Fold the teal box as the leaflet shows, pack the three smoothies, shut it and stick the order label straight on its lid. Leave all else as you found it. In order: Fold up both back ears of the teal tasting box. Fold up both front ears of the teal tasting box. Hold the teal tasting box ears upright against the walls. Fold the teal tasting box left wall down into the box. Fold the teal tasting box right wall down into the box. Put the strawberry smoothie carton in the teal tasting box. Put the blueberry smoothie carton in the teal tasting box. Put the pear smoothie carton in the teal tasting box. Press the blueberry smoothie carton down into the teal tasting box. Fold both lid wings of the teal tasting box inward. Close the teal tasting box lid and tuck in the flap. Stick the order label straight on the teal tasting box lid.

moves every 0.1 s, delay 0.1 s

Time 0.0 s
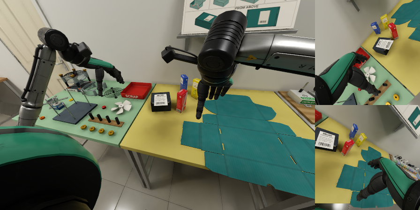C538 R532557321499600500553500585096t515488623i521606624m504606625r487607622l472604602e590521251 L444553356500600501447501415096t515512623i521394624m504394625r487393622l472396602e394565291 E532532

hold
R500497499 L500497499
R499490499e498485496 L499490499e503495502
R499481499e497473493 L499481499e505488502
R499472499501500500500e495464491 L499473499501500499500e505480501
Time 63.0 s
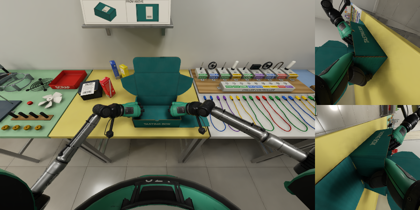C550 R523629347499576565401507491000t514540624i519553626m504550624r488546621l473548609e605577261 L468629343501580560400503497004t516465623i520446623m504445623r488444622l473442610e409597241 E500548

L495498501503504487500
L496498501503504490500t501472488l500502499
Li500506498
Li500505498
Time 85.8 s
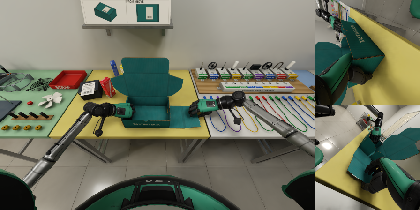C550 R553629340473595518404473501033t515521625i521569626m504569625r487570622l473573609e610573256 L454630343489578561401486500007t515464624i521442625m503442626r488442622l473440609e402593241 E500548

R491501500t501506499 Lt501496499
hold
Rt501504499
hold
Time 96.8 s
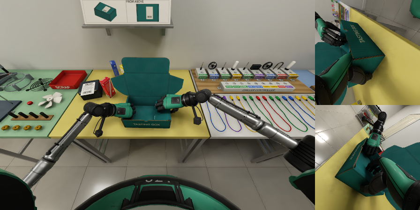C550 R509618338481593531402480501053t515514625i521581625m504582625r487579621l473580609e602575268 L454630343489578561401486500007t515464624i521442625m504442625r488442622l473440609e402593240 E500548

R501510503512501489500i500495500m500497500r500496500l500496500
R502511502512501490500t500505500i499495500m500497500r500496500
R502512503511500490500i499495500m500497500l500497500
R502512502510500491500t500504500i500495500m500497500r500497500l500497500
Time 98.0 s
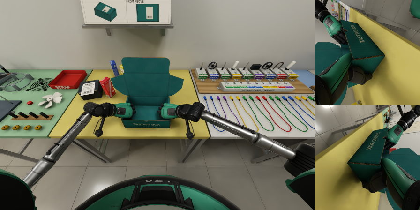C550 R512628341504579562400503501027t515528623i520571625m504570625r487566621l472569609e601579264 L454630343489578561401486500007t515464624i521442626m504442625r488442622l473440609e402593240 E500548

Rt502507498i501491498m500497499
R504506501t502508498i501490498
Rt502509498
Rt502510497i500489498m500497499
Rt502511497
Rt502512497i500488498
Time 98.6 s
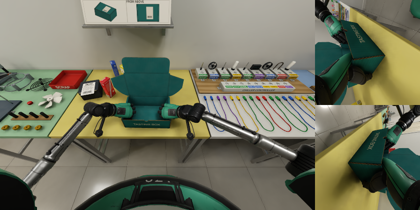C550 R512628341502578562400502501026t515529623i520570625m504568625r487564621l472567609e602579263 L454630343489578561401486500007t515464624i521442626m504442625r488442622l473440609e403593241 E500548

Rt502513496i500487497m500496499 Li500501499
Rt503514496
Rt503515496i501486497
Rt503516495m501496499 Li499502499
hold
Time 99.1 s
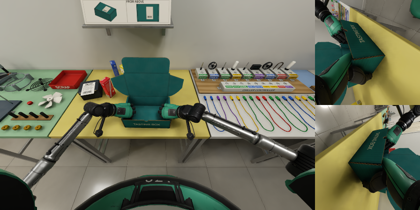C550 R512628341502578562400502501024t515530623i520570625m504567625r487564622l472567609e602579263 L454630343489578561401486499007t515464624i521442625m504442625r488442622l473440609e402593241 E500548

Rt503518494i500485496m500495498 Lt500496500
L500504500i500502500
Rt503520493i500484496
hold
Rt503522492i500483495m501495498 Lt501497499
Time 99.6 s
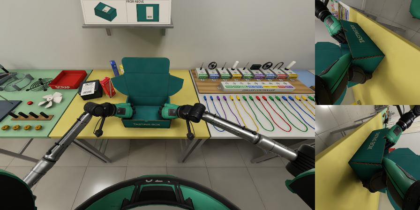C550 R512628341502578562400502501023t515530623i520569625m504567624r487564621l472567609e602579263 L454630343488579561401486500007t515464625i521442625m504442625r488442622l473440609e402593241 E500548

hold
R502503501
R502501500 Li501502500
R502500501499500500500 Lt501497499
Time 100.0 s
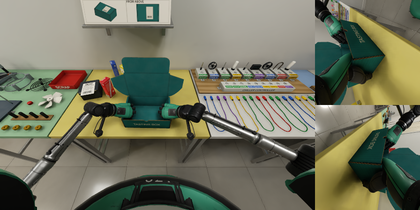C550 R513628341503578562400502502022t515531623i520569625m504567624r487564621l472567609e602579263 L454630343489578561401486500007t515464625i521442625m504442625r488442622l473440609e402593241 E500548

R502500501499500502500
Rt503524491i500480495m500492498r500498500l500497500 Li500502499
R501499500500500503500
R501499500500500503500
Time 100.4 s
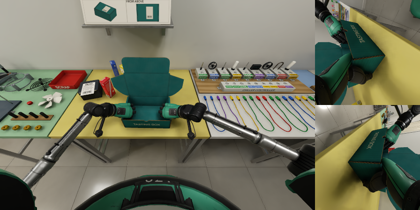C550 R513628341501579561400500502020t516532623i521568625m504566624r487564622l472566609e602578263 L454630343489578561401486500007t515465625i521443626m504442625r488442622l473440609e402593240 E500548

R501499500500500503500t503525491i499482495m500492498r500497500l500497500
R501498500500500503500
R501498500500500504500 Lt500497498
R501498501501499504500t503525490r501495498
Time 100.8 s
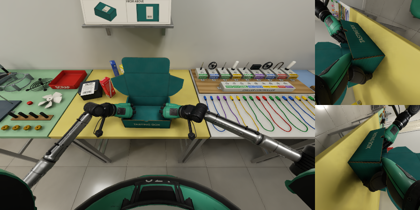C550 R513628341499579561400497503015t515533623i521563625m504562624r487561622l472562609e603578262 L454630342489578561401486500007t515464625i521442625m504442625r488442622l473440609e402593240 E500548

R501498501501499504500
R501497500501499504500 Lt500497499
R501497500501499505500
R501497500501499505500
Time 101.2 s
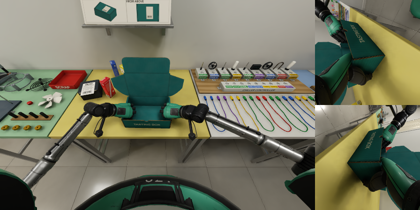C550 R513627341497579561400493503014t515533623i520562625m504562624r488560621l473562609e604577261 L455630342489578561401486500007t515464624i521442625m504442625r488442622l473440609e402593240 E500548

R501497501501499505500t504526489r500497499 Lt500497500
R501497501502499505500
R501496500502498505500
R501496500501498505500
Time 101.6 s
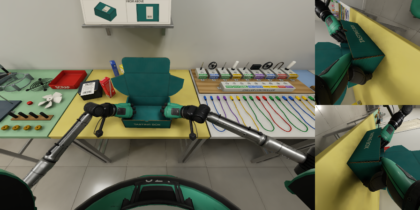C550 R514627341494579561401490503014t516533623i520561625m504561624r488561622l473562609e605577261 L455630342489578561401486500007t515464624i521442625m504442625r488442622l473440609e402593240 E500548

R501496500501499505500r500496499
Ri500488495
R500497500
R500497501502498503500r501495498
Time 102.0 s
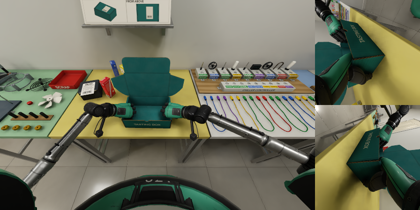C550 R514627341491579561401487504013t516533623i521561625m504561624r487561622l472562609e606576260 L455630342489578561401486500007t515464624i521442625m504442625r488442622l473440609e402593240 E500548

hold
Rt503526489 Lt499497499i500504499
Rm500496499
R498499499501498497500t501515495i499494498m500498499r500497499
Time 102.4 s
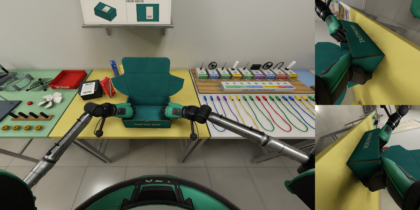C550 R514627341491579561401486503013t516533623i521560624m504561624r488561622l472562609e606576260 L455630342489578561401486499007t515464624i521442625m504442625r488442622l473440609e402593240 E500548

R495502499501498486500t500501500i500499500m500499500r500499500 Lt500498500
R494503500501498481500t500499500i500501500m500501500r500501500l500501500
R496501500501499485500i500499500r500501500
R499499501500500492500t500511497i500497499m500500501r500498500l500498500
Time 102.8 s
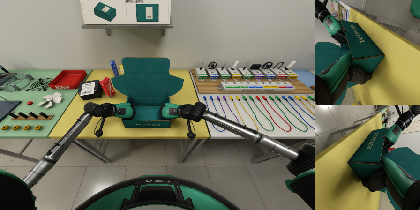C550 R513628341504579561400504502017t516530624i521562625m504562624r488561622l473562609e602578263 L454630342489578561401486499007t515464625i521442625m504442625r488442622l473440609e402593240 E500548

Rt501523493i499491497m500496499
Rt503532487i499485494m500493497 Lt500497499
Rt503529488i499484494
Ri500484494r500498500
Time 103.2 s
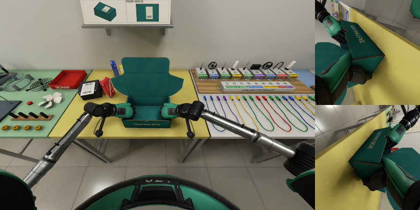C550 R513628341508579561400508502012t516534623i520562625m504561624r488559622l473560609e601578264 L454630342489578561401486500007t515464625i521442625m504442625r488442622l473440609e402593240 E500548

Rt503525489r500499500
Rm500496499 Li499503499
Ri499488496
Li500502499
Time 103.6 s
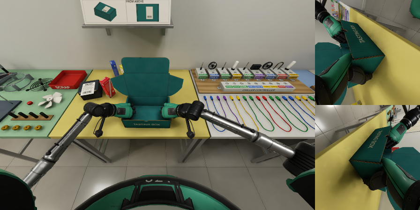C550 R514628341509579561400509502006t516538623i521558624m504558623r488558622l473560609e601578264 L454630342489578561401486500007t515465625i521443625m504442625r488442622l473440609e402593240 E500548

Rt503526489i499488496m500496499r500498500l500498500 Lt500496499
R497498499501499506500m501495498
R498497499501499512500t503526488i500487495 Li500502500
R499497499500499514500r500495498
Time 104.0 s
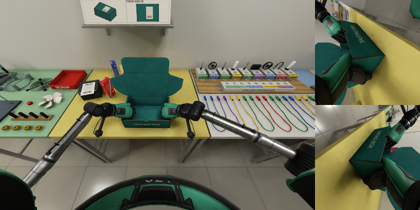C550 R514628341505579561400505502004t516537623i521556624m504557624r488557622l473558609e601578264 L454630342489578561401486500007t515465625i521443625m504442625r488442622l473440609e402593240 E500548

R499497499500499513500t503527487i499489495
R499497499501499512500
R500496499502499512500t504529487i499491496m500497499
R501496500502499509500t504530486l500498499 Lt500495498
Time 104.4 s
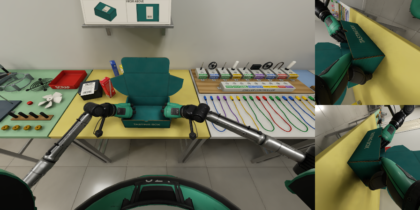C550 R514627341494580560400491503005t515536624i520554623m505556623r487557622l473559610e604577261 L454630342489578561401486500007t515465625i521443625m504442625r488442622l473440609e402593240 E500548

R500497500l500497499 Li500501499
Ri499493497
Lt501495499
Rt505530486 Li500501500
R499500500502498500500t504524490i500496499m499499500
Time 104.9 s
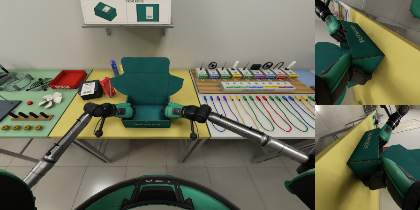C550 R514627341491579561401487503005t515536624i520554623m505556624r487557622l473559610e606576260 L454630342489578562401486499007t515465624i521442625m504442625r488442622l473440609e402593240 E500548

R497503499501498495500t503519493i501499500m499501500r501495498l500497499
R497506499501499491500t503516494i501500500r501496498
R496508499501499492500t502514495i500501500m500501500l499498500
R496509499501499494500t501507498r500498499l500499500
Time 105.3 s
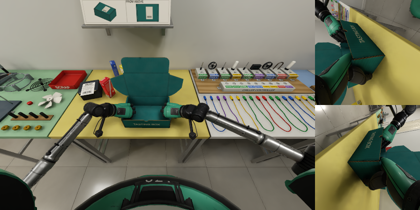C550 R514627341497579561400494502006t516536624i521556624m504558624r488557622l473558609e604577262 L454630342488578561401486499007t515465624i521442625m504442625r488442622l473440609e402593240 E500548

R497511499t500501500i500499500m500499500r499500500l500501500
R497513499t500499500i500499500m500501500r500502501l500502500 Li501501500
R498514499t501499500i500501500r500503501l500503500
R499514499 Lt501494499
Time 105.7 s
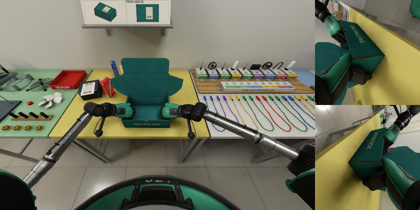C550 R513628342500580561400498501010t514532625i521556624m504558624r487558622l473559609e602578263 L454630343488578561401486499007t515465624i521442625m504442625r488442622l473440609e402593241 E500548

R501513499i500501500l500502500
Ri500499500
Rt502504499i500499500
Rt502505499 Lt500495498
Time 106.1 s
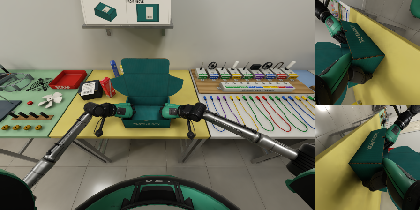C550 R512629342499580560400498501013t514530625i521556624m504559624r487559623l473561609e602578264 L454630343488578561401486499007t515464625i521442626m504442625r488442622l473440609e402593241 E500548

Rt502506498 Li500501499
R501507500501500500500t503506498 L500503500
R500501500500500500500t503504498i500503500m500502500r500503499l500502500 L501501500501500500500t500497499i499498500m500498501r500498500l499498500
R499500501t503501499i500506501m500505501r500507499l500507500 Lt500503499i499493500m500493500r500493500l499493500
R499500501502500501500i500507501m500505501l500506500 Lt500505499i499492500
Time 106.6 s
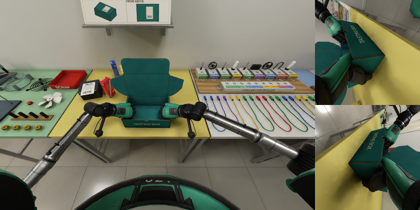C550 R513628341500581558400499501014t515530624i521558624m504560624r487561622l473562609e602578263 L454630342488578561401486499009t515465624i521441625m504441625r488440622l473438609e402593240 E500548

Rr500503500 Lt499505500i500495500
R500501499t500502500i500503501 Lt499505500
L500502500500500500500t499504500
Rm500501500 L500501500t500503500
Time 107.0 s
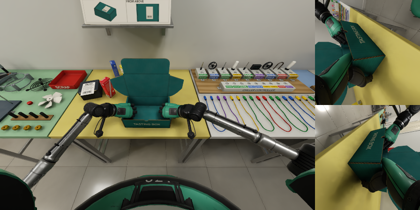C550 R512628341499580560400498501021t516528624i521564625m504564625r487565622l473568609e602578263 L455630342489578562401486499021t515471624i521435625m504435625r488435622l472433609e402593240 E500548

R501496501500498498500t499503500 L500495500500502498500t500502501
R501488502499496497500t499502500i500501500m500502501r500501500l500501500 L500487500499503496500t500502501m500499500r500499500l500499500
R501472503497495497500 L499472500496504492500
R502458501494496498500t499499500i500502500m500502500r500502500l500501500 L498458499491505490500t501502500i500497500m500497500r500497500l500496500
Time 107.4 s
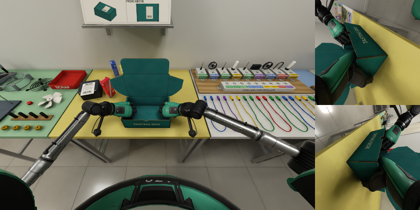C550 R513625341499581559400500498021t516530624i521565626m504565626r487566622l473568609e603577264 L455627342494579561401490502024t514474625i521435625m504434625r488434622l472432609e401592240 E500548

R507449498487498501500t499495500i500504500m500503500r500504500l500503500 L494449495484503491500r500497500
R515447495481501505500t500497500i500501500m500500499r500501500l500501500 L490449491478498493500t501501500
R533456497483506506500t500493500i500505500m500505500r500505500l500505500 L481462489477490496500t500503500i500496500m500496500r500495500l500496500
R553469501490512504500t500498500i500501500m500501500r500501500l500501500 L473477489480483498500t500501500i500498500m500498500r500498500l500498500e491491505
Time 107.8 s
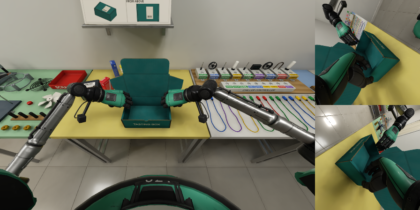C550 R516606339495590543400497496026t515526624i521568626m504567625r487568622l473570609e606568269 L453608339505591542400503504029t515476625i521432625m504432625r488431622l472429609e397587248 E500548

R564480505495515502500t500494500i500506500m500506500r500506500l500506500 L468487491482480499500t500506500i500494500m500494500r500494500l500494500
R564484509497515501500t500499500i500501500m500501500r500501500l500501500 L468490493483479498500t500502500i500498500m500498500r500499500l500499500
R562487515498514501500t500494500i500506500m500506500r500506500l500506500 L469492498483479497500t500507500i500494500m500494500r500494500l500494500
R560490519498514501500t500499500i500501500m500501500r500501500l500501500 L470495502482478496500t500502500i500499500m500499500r500499500l500499500
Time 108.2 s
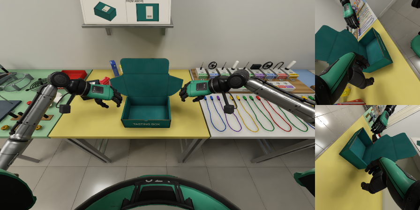C550 R540598342500593537401494515035t515522624i521572626m504572625r487573622l473575609e617557260 L440603335499598519403504476038t515480625i521427625m504427625r488426622l472424609e393583249 E500548

R554492519497514502500t500494500i500506500m500506500r500506500l500506500 L471497506482478495500t500506500i500494500m500494500r500493500l500494500
R547494517497514502500t500499500i500501500m500501500r500501500l500501500 L472498507483477493500t500501500i500498500m500499500r500499500l500499500
R537495513498514502500t500494500i500506500m500506500r500506500l500506500 L472498507484477491500t500506500i500493500m500494500r500494500l500494500
R529495509499513502500t500499500i500501500m500501500r500501500l500501500 L471498508484476489500t500501500i500499500m500499500r500499500l500499500
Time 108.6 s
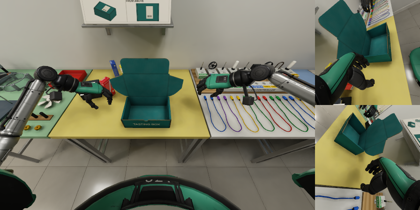C550 R559595348504594534406492532044t515518624i521577626m504577625r487577622l473579609e621551254 L430602335505600498413503451047t515484625i521422625m504422625r488421622l472419610e392581250 E500548

R519497505499511501500t500494500i500506500m500506500r500506500l500505500 L470499509484475488500t500506500i500494500m500494500r500494500l500494500
R512498503499507501500t500494500i500506500m500506500r500505500l500504500 L469500509485474486500t500502500i500499500m500498500r500498500l500498500
R505499502499504500500m500505500l500504500 L468500511486474484500t500507500i500494500m500493500r500493500l500494499
Rl500502500 L468500512488474483500t500502500i500499500m500498500r500499500l500499500
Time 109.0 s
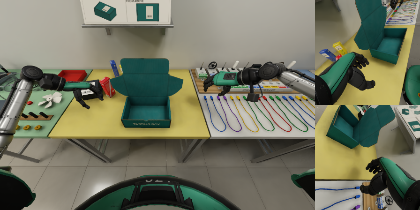C550 R569594351506595531412491546057t515511625i521583626m504583625r487584622l473585609e623548251 L418601339529594480439502421056t515489625i521417625m504417625r487417622l472414610e391580251 E500548

L468500516489473481500t500507500i500494500m500494500r500494500l501498500
L468501519491472480500t500502500i500498500m500498500r500498500l500499500
L469501523493472479500t500507500i500493500m500493500r500493499l500494498
R500500500 L471501523495473480500t500503500i500497500m500497500r500497499l500497499
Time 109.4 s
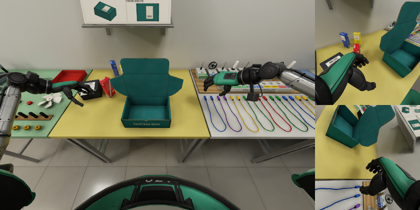C550 R569594351507595531412491547060t515510624i521585626m504584625r487584622l473587609e623548251 L406601345560578484473502404067t515494625i521413625m504412625r487412622l473411609e392581252 E500548

L478500519497478484500t500507500i500493500m500493500r500493500l500493497
L485500513499485489500t500506500i500494500m500494500r500494500l500495498
L493500507500493494500
L498500503500497498500
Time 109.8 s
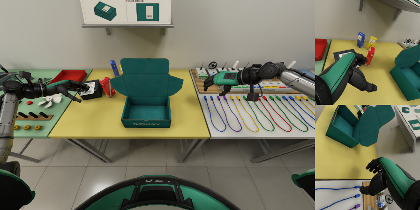C550 R569594351507595531412491547060t515510624i521585626m504584625r487584622l473587609e623548251 L399601352577564499499500400081t515501625i521405626m504405625r487404622l473405607e395583253 E500548

hold
hold
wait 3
L500499499
L500499498
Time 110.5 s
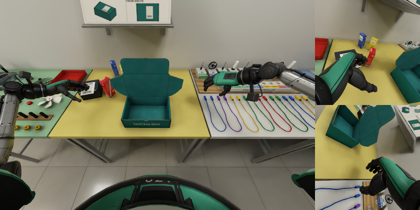C550 R569594351507595531412491547060t515510624i521585626m504584625r487584622l473587609e623548251 L399601353578563501501500400085t515503625i521403626m504403625r487403621l473403606e395583253 E500548

hold
hold
hold
B500502498
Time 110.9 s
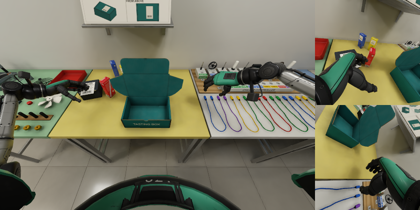C550 R569594351507595531412491547060t515510624i521585626m504584625r487584622l473587609e623548251 L398600353578563501501500400085t515503625i521403626m504403625r487403621l473403606e395583253 E500548

B500508492
B500518481
B499529470
B499539460
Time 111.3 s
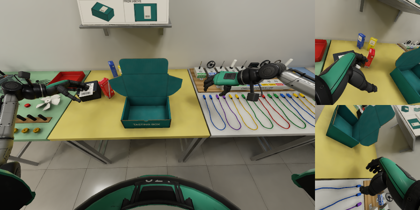C550 R568594351506595531412491547060t515510624i521585626m504584625r487584622l473587609e622548253 L398600353578563501501500400085t515503625i521403626m504403625r487403621l473403606e394583252 E500548

B500547452
B501553446
B501557442
B500558440
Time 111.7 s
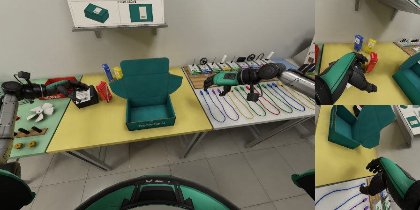C550 R569594351507595531412491547060t515510624i521585626m504584625r487584622l473587609e625548254 L398600353578563501501501400085t515503625i521403626m504403625r487403621l473403606e397583251 E500548

B501557440
B501554443
B500550449
B499544455
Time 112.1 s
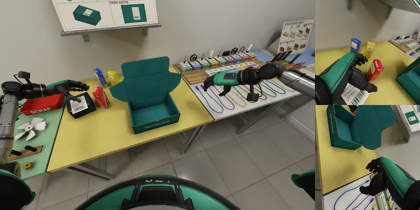C550 R569594351507595531412491547060t515510624i521585626m504584625r487584622l473587609e625548254 L399600353578563501501501400085t515503625i521403626m504403625r487403621l473403606e397583251 E500548

B500535464
B500525473
B500514485
hold
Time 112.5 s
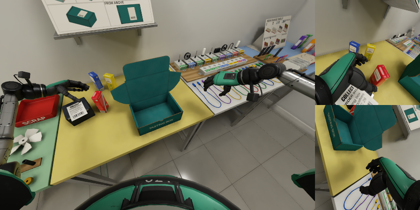C550 R569594351507595531412491547060t515510624i521585626m504584625r487584622l473587609e625548252 L399601353578562501501500400085t515503625i521403626m504403625r487403621l473403606e397583252 E500548

hold
hold
hold
hold
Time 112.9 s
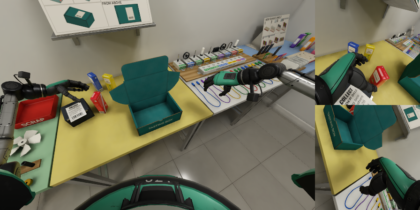C550 R569594351507595531412491547060t515510624i521585626m504584625r487584622l473587609e622548251 L398600353578563501501500400085t515503625i521403626m504403625r487403621l473403606e394583253 E500548

hold
hold
hold
hold
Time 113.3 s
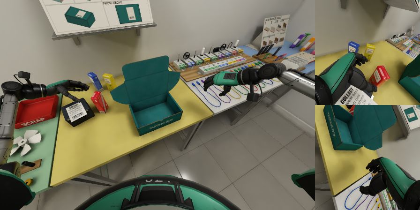C550 R569594351507595531412491547060t515510624i521585626m504584625r487584622l473587609e623548251 L399601353578563501501500400085t515503625i521403626m504403625r487403621l473403606e395583253 E500548

L501504498
L503509496
L509519496
L516525497t500501500
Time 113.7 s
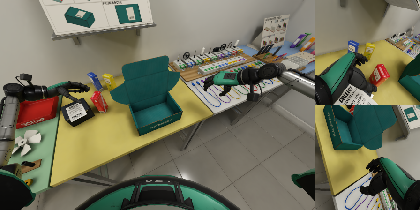C550 R569594351507595531412491547060t515510624i521585626m504584625r487584622l473587609e623548251 L399603352578563501501500400085t515503625i521403626m504403625r487403621l473403606e395584252 E500548

L521528498t501496500i500502500m500501500
L523524500t501499500m500502500r500503500l500502501
L520519501t500501500i500499500m500501500
L516513501t500496500i500502500m500502500r500504500l500503501
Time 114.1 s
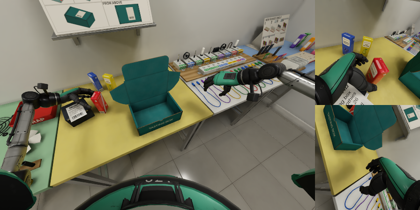C550 R569594351507595531412491547060t515510624i521585626m504584625r487584622l473587609e623548251 L407613351578563501501500400081t515501625i521405626m504404625r487404621l473404606e399588249 E500548

L511508500t500499500i500502500m500502500
L507505499t500497500i500504500m500504500
L503502500t500498500i500501500m500502500
Lt500490501i500504501m500503500
